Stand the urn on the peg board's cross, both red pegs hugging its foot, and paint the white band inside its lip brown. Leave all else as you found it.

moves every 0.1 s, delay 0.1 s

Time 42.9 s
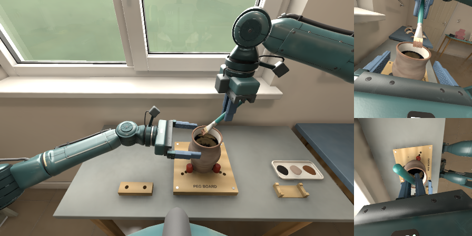C540 R536568331500600500511500401011e601530298 L517591331599512501500500400110e403581286 E500540

hold
R500500500500501500500 L501500500
R498504499500504500500 L510502500
R496508498500508500500 L520505500
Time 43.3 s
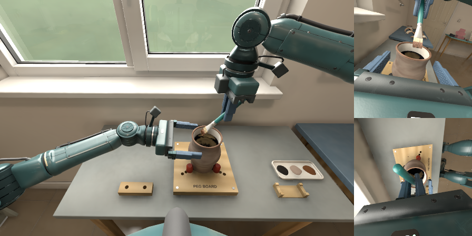C540 R536568331500600500510500400011e601530298 L518591331599513501501501400110e403580286 E500540

R494511497500510500500 L524506500
R494513497500510500500 L521506500500500500460
R494514497500508500500 L512504500500499500460
R495514498 L504501500500499500460
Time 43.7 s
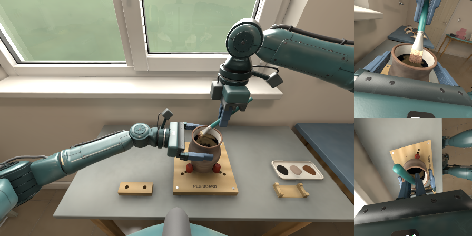C540 R533573330500600500496500400011e600532299 L527593331599513500500501400104e410582289 E500540

R496509499 L500500500500500500460
R499503500500500500500 L500500500500501500460
R500500500 L500500500500500500490
L500500500500500500490
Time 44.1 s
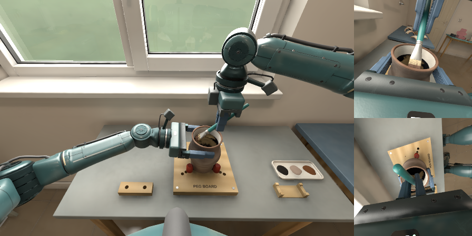C540 R532576329500600500494500400011e600533299 L528594331599513501501501400093e410583289 E500540

L500500500500500500490
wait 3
R497500499
R495500497
R497500494500497500500
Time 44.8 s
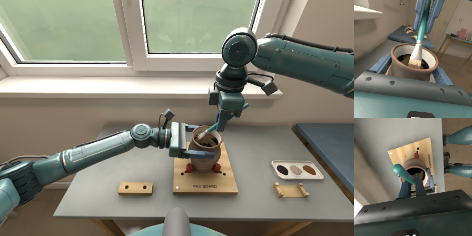C540 R532576329500600500494500400011e600533299 L528593331599513501501501400093e410583289 E500540

R502500492500491500500
R505500493499484501500 L500500500
R508500496499478501500e507499495
R510500501499470500500
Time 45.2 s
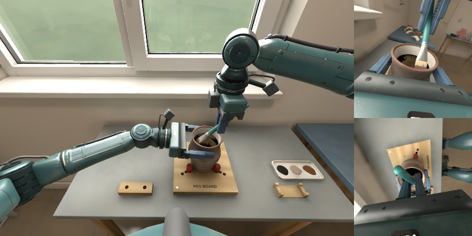C540 R532576327500600501505501400011e601533299 L528593331599513501501501400093e410583289 E500540

R510500506499463500500
R508501512499457500500
R505501516499453500500
R500501518499451499500
